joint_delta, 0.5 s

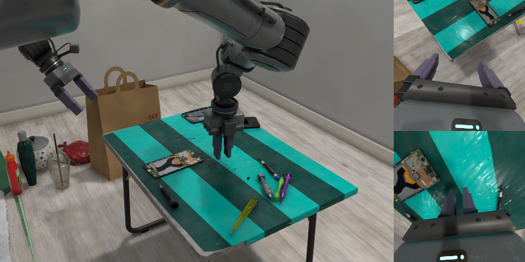R joints 56 25 -86 71 -67 -24 -106, 482 -148 39, 2 2 -100, 83 -56 0, 19. L joints 38 76 -84 112 -20 2 -136, 365 260 117, 27 -58 -76, -90 -43 0, 94. Torso joints 159. Base. Camera -360 -697 637, 70 53 -47, 60 -80 0

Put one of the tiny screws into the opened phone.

R494522506474521516492500 B500500500
